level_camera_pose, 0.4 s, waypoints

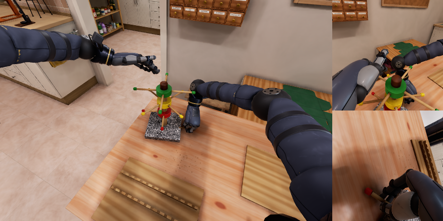R 116 618 454, -30 95 11, 13 16 -98, 3, tips 15 37 125, 24 56 126, 6 56 125, -10 42 56, -22 42 51. L -77 321 468, 57 74 -36, -66 15 -73, 0, tips 56 -104 75, 21 -106 124, 4 -106 126, -12 -107 122, -32 -102 104. Base. Head -10 47. Camera 643, 0 73 68, 100 0 0
R529654364470595511513516402003t500500500i500500500m500500500r500500500l500500500 L481580367557574464434515427000t500500500i500500500m500500500r500500500l500500500 B500500500 E500500

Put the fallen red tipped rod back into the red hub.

R531646363468594512513517402000t502512495i499494498m500494497r500499500 L481580367557575466434517427000i499500500l500499500
